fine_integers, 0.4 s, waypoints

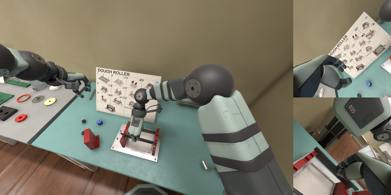R 357 36 983, -8 2 -100, -94 34 8, 0, tips 12 35 105, 20 44 106, 5 45 105, -8 37 47. L 473 255 1171, 1 0 -100, -98 18 -1, 27, tips 12 -20 104, 20 -59 105, 5 -59 106, -8 -34 55. Base. Camera 135 0 1481, 70 -1 -71, -2 -100 0
35656,3610,98346,17735,-25258,-932,0,1230,3493,10459,1999,4430,10590,519,4546,10504,-827,3653,4669,47328,25503,117108,-20067,24080,-47,2675,1212,-1956,10427,2023,-5859,10542,550,-5923,10554,-842,-3360,5542,0,0,0

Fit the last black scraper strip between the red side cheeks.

35687,3642,97619,17884,-25127,-921,0,1927,7525,7690,1355,2154,9310,348,2554,9207,-826,3662,4671,47323,25524,117106,-20062,24075,-34,2668,1217,-1886,10422,2027,-5863,10540,547,-5919,10558,-840,-3366,5470,6,-12,0
